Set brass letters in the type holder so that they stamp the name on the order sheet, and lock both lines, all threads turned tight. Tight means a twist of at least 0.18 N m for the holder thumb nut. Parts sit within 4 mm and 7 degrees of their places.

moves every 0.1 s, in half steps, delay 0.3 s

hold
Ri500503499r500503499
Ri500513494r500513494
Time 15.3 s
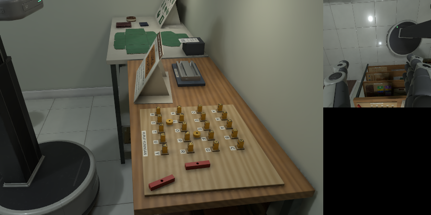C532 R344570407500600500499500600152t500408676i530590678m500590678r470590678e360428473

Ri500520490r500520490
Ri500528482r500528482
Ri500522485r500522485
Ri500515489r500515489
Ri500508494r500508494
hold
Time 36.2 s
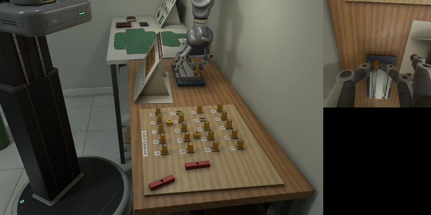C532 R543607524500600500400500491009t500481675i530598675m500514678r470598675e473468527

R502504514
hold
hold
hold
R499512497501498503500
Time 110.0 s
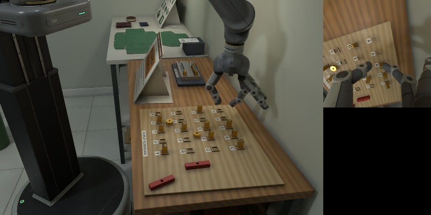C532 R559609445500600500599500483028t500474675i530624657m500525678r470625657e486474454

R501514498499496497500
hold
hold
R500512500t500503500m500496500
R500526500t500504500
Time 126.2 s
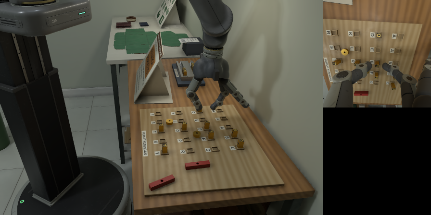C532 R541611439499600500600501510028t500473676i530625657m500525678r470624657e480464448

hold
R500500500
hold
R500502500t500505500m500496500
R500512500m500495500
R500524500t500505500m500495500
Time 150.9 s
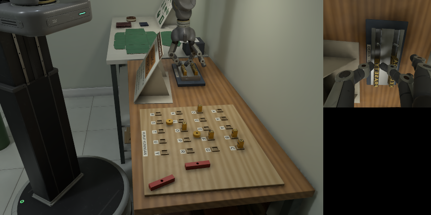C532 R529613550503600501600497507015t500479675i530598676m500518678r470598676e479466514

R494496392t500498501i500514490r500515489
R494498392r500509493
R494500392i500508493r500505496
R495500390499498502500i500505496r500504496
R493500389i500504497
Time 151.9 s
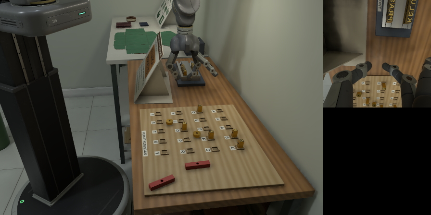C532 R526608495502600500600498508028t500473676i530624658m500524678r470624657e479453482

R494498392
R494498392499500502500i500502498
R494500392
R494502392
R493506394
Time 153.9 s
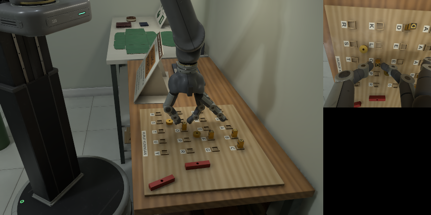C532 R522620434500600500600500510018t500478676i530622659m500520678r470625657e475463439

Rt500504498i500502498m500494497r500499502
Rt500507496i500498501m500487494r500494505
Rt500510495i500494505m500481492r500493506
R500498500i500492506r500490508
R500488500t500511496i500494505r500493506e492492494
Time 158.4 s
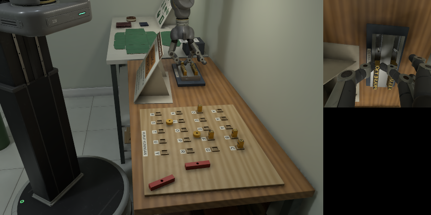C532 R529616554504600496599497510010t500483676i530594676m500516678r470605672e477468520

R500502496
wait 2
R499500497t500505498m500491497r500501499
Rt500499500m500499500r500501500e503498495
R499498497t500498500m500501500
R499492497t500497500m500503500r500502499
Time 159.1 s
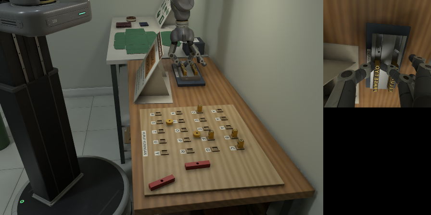C532 R529617554504600496599497510009t500483676i530594676m500516678r470605672e478469520

R500474496t500496500m500503500
R501456489500504500500t500492500i500509496m500507500r500506496
R500460455500512500500i500519490m500505500r500511492
R498474419502522501500i500518490r500513490
R500488397503526499500i500516490r500513490
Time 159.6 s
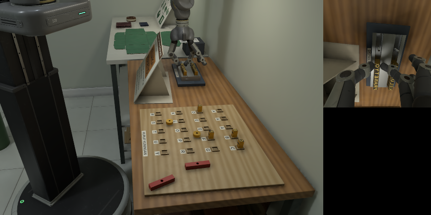C532 R529615553504600496599497510016t500480676i530594676m500519678r470606672e478467519

R500496393503528499500i500513490m500501500r500509492
R497500394502528501500i500511492r500506495
R498500392502528501500i500508494r500503498
R501498391502530501500r500505496
R501498391500530500500i500501499r500503497
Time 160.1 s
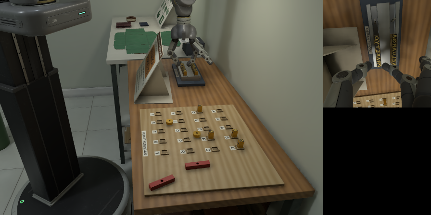C532 R528608532504600497599496490027t500473676i530617663m500524678r470622660e477457508

R500500393500528500500
R499500394502528501500
R498500392502528501500i500502498r500503497
R498500392500528500500
R500500393500528500500
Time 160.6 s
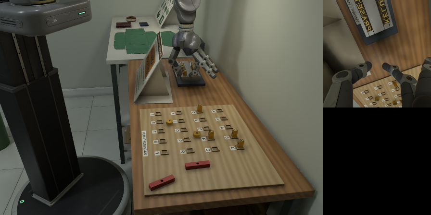C532 R528608502503600497593496463028t500473676i530623659m500525678r470623658e478454492

R499500394502528501500i500503497
R500500393502528501500
R500500393500528500500
R498500392500528500500
R497500394500528500500
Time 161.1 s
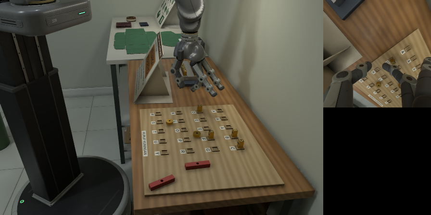C532 R528608473502600498580497439028t500473676i530623659m500525678r470622659e479453474

R500498393500530500500e490510435
R500500393500530500500e488514434
R500500393501528498500e489516441
R500500393500528500500
R500498393502528501500
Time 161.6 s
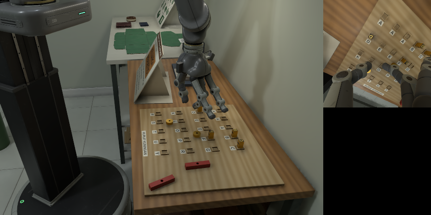C532 R528608443501600498560498420028t500473676i530622659m500525678r470623659e477455457

R499500394502528501500
R498502392500528500500
R499504394500528500500
R500520406500526500500
R500536420498520499500
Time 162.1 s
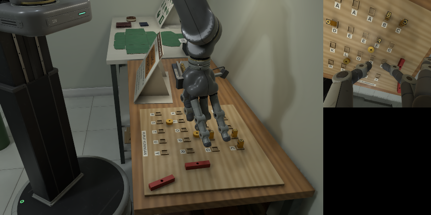C532 R528608413500600500536500407028t500473676i530622659m500525678r470623659e475461441

R498542450498512499500
R499536479500506500500
R500524496
R503514499
R499508502
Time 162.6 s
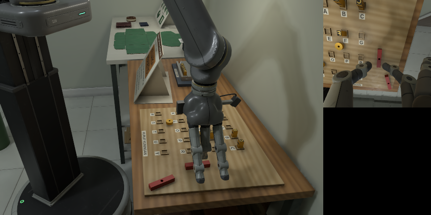C532 R528615390500600500516500401028t500473676i530622659m500525678r470623659e475473430

R499504502
hold
hold
hold
hold
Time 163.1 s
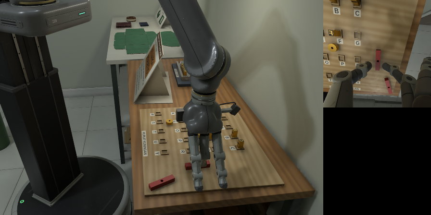C532 R528619389500600500515500401028t500473676i530622659m500525678r470623659e476476429

R504502496
R510506494500498500500
hold
hold
hold
R500514500t500504500i500502498m500495500r500502498
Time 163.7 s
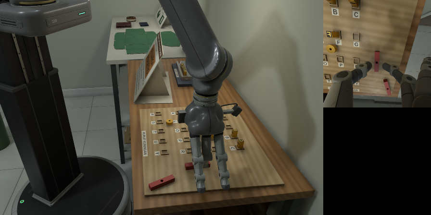C532 R529620388500600500516500401028t500473676i530622659m500525678r470623659e476477429

R500526500t500505500
R500526500t500505500m500495500
R501516498t500505500i500503497m500494500
Rt500505500m500495500
R500502500t500505500m500495500
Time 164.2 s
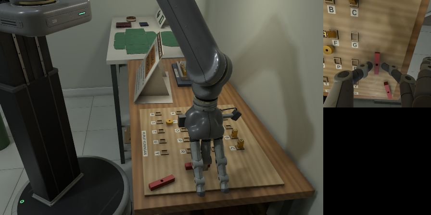C532 R529624388499600500516500401021t500476676i530621660m500521678r470622660e477480429

Rt500505500m500494500
Rt500502499m500496498
Rt500505497i500501499m500489495r500500499
R500498500t500509495i500497502m500483492r500496503
R500488500t500511495i500494505m500483492r500493506
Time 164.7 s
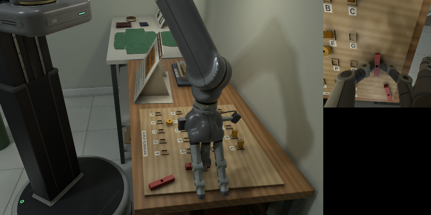C532 R529625388500600500516500401012t500481676i530621661m500516679r470622660e477482428

R499472502i500493505m500484493r500494505
R500446509500496500500i500495504r500495503
R500428522500494500500i500496503r500496503
R500438558500486500500i500494504r500497502
R499460591500478500500i500497502
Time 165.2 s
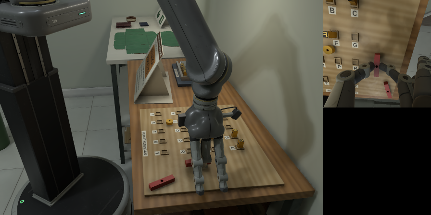C532 R529621389500600500516500401010t500482675i530612667m500514677r470613667e477479429

R499482609500474500500
R500494612501474503500i500499501r500499500
R500500612501474503500
R500500612502472501500r500497502
R497500613502472501500i500500499r500494503
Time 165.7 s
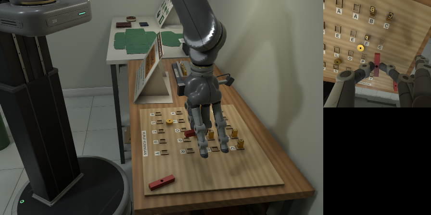C532 R529609410501600500533499406010t500482675i530608670m500514677r470608670e475463439

R498500611500474500500
R500500612500474500500i500500499r500497501
R502500613502472501500i500494503r500496502
R500500612502472501500i500492505r500495502
R498500611500474500500i500492504e506492555
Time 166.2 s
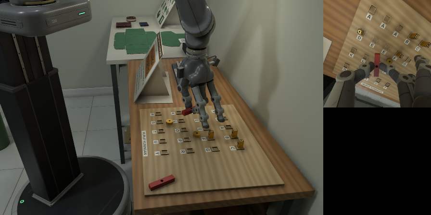C532 R528609441500600500556500417010t500482675i530606671m500514677r470601674e477457454

R501498610500474500500
R500500612502472501500r500498501
R500500612500472500500i500497501
R498500611500474500500
R500498612500474500500
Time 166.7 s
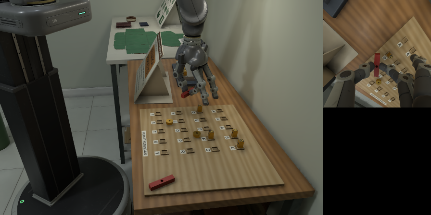C532 R529609472500600500576500435010t500482675i530597675m500514677r470596676e479454470

R500498612500474500500
R500500612500472500500
R498500611502472501500
R498500611502474501500
R499500609500474500500
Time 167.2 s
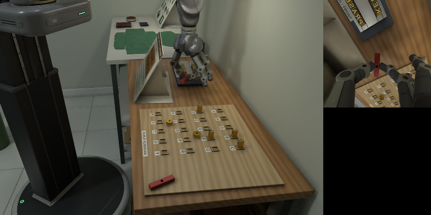C532 R528609503500600500590500457010t500482675i530595676m500514677r470595676e480455488

R500500612501472498500
R499500614501472498500
R498500611500474500500
R501498610500474500500
R500500603501476498500
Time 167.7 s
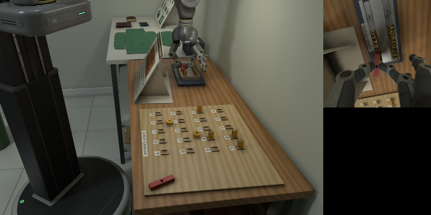C532 R528609534500600500598500482010t500482675i530595676m500514677r470595676e479459504

R500502589501478498500
R498504562502484501500
R500504536502490501500
R502506514501496498500
hold
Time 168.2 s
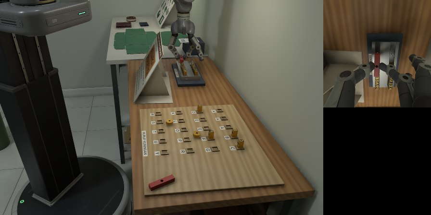C532 R528610561500600500600500505010t500482675i530595676m500514677r470595676e477466518

R498504499
hold
R501502498
R500502500
hold
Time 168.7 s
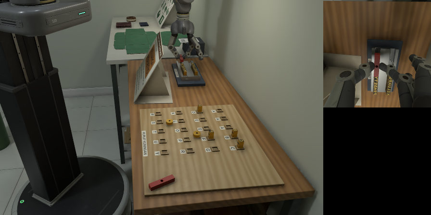C532 R528611564500600500600500508010t500482675i530595676m500514677r470595676e477469521

hold
hold
R500504500
R501508503
R501508503
R500506500
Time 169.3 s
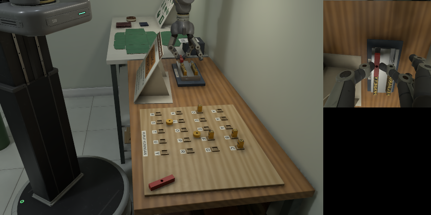C532 R528612564500600500600500508010t500482675i530595676m500514677r470595676e477469521

R498508499
R498510499
R500512500
R501514498
R501514498
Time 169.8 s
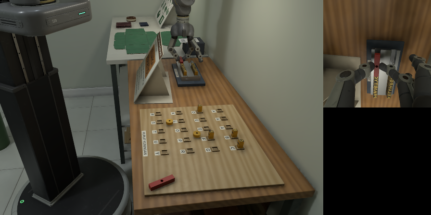C532 R528614565500600500600500508010t500482675i530595676m500514677r470595676e478471522

R500512500
R500508500
hold
hold
Rt500506498m500492497
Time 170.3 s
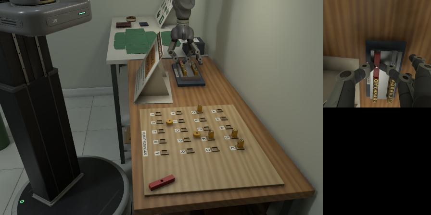C532 R528618565500600500600500508009t500482675i530595676m500514677r470595676e479474522

R498500499t500499500m500499500
R498498499t500498500m500501500
R501494498t500497500m500503500
R501474498t500497500m500504500
R499454488500502500500t500494500i500508496m500507500r500508496
R496456453500508500500t500495500i500517491m500507500r500517491e496454464
R497472416500514500500i500517491r500520489
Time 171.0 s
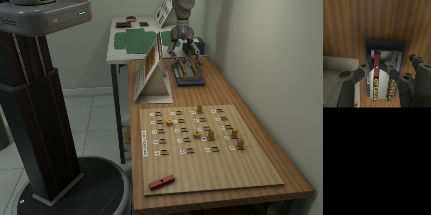C532 R528617565500600500600500508014t500479675i530595676m500516678r470595676e479473522

R499486394499518502500i500516490r500517489
R497494389499518502500i500514489r500512491
R495500390500518500500i500511491r500509492
R493500389500520500500i500508493r500507494
R494500387499520502500
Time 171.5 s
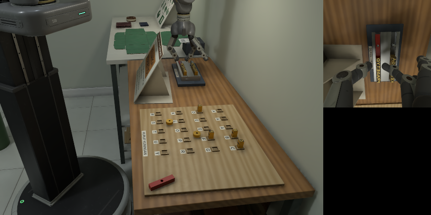C532 R528609549501600500600499498026t500474675i530612667m500524678r470614666e478462512

R493500389499520502500
R490500390500518500500r500501499
R487500388500518500500
R486498390500520500500
R486498390499520502500
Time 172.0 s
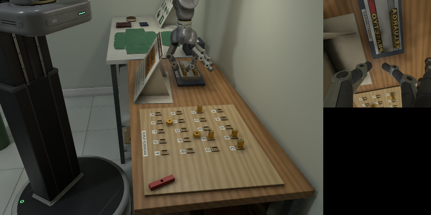C532 R526608518500600500598500480027t500474675i530624657m500524678r470624657e478455497

R483500391499518502500
R483500391500518500500
R480500389500520500500
R481500390500520500500
R480500392500518500500
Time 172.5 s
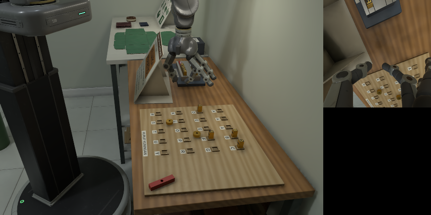C532 R522608488500600500593500462027t500474675i530624657m500524678r470625657e478451479

R482500393500518500500
R481500390499520502500
R481500390499520502500
R483500391500518500500
R482500393500518500500
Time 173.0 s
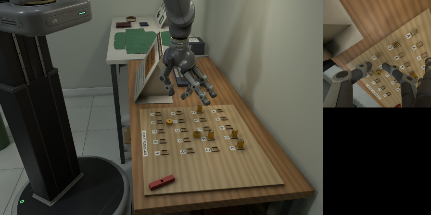C532 R517608457500600500584500446027t500474675i530624657m500524678r470625657e474450460

R480500392498520499500e475508434
R483500391498520499500e474510436
R481498390500518500500
R481498390500518500500
R483500391500520500500
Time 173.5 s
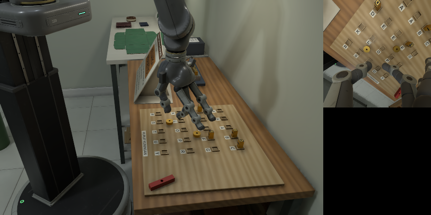C532 R512608427500600500573500431027t500474675i530624657m500524678r470625657e469452442

R483500391498520499500
R481502390498518499500
R482504393500518500500
R484518402500518500500
R486534417498514499500
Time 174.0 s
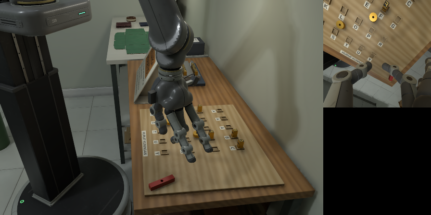C532 R507608397500600500559500419027t500474675i530624657m500524678r470625657e462457426

R490542448498508499500
R496538478498504499500
R500526496
R500514500
R500506500
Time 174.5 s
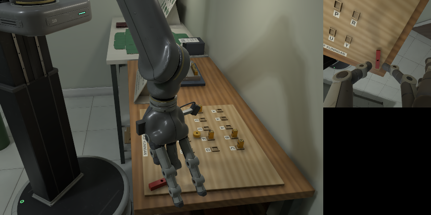C532 R503615373500600501547501412027t500474675i530624657m500524678r470625657e459468414

R500504500
hold
hold
hold
R499512502t500503500m500497500
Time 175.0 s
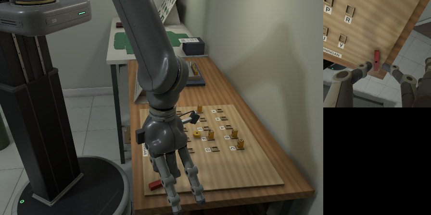C532 R503619372500600500547500412027t500474675i530624657m500524678r470625657e460471413

R501524503t500504500m500496500
R501528503
R502522501t500504500m500496500
R500512500t500504501m500496501
R500506500
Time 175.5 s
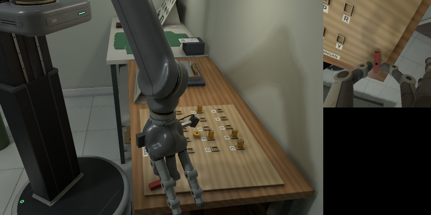C532 R503623372500600500547500412022t500476675i530624657m500521678r470625657e460473413

Rt500504500m500496500
Rt500505500m500494500
Rt500501500
R500498500t500504498i500499501m500494497r500498501
R500488500t500508496i500495504m500488494r500493506
R500472500t500513495i500493506m500483492r500493506
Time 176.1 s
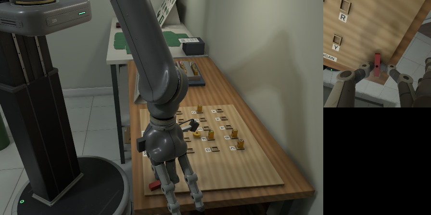C532 R503625372500600500547500412013t500481676i530624657m500517678r470625657e461476412

R501448507500498500500i500492506r500492506
R504432522502496501500i500492506r500492506
R512440557502490501500t500511496i500492506m500483493r500492506
R516462589499486502500i500492505r500492505
R520482604499482502500i500492505r500492505
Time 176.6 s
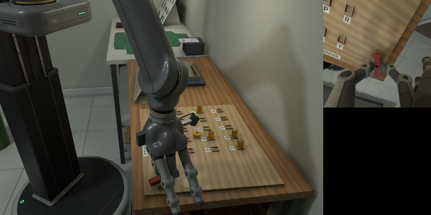C532 R503619373500600500547499412010t500482675i530618662m500515678r470618663e460471414

R522494607500482500500i500492505r500492505
R522500607502482501500i500492505r500492505
R519500608502482501500i500492504r500492505
R520500608502482501500i500492504r500493504
R520500608502480501500i500493504
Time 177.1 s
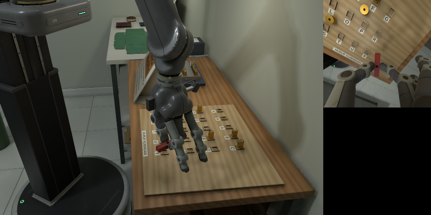C532 R508609396500600499559499419009t500482676i530607670m500515678r470606670e463458427

R522500607500480500500
R522498607500482500500
R521500609502482501500
R520500608502482501500e519496556
R520500606500482500500e517496560
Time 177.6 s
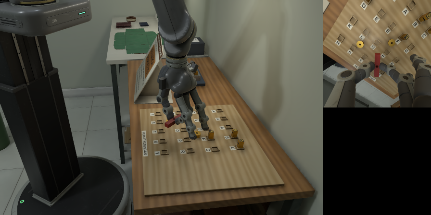C532 R514610425500600500572500431009t500482676i530596676m500515678r470597676e470453442

R522500607500482500500e518498563
R521500609500480500500e517500564
R522500607500482500500e515502564
R520500606500482500500
R520498606500482500500
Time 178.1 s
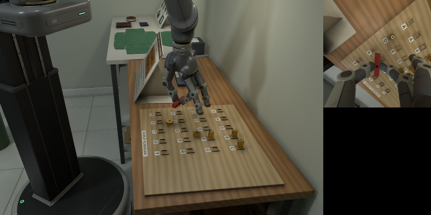C532 R519610455500600500583500445009t500482676i530595677m500515678r470597676e475452459

R520500608500480500500
R522500607501480498500
R520500606503482499500
R520498606502482501500
R520500606500482500500
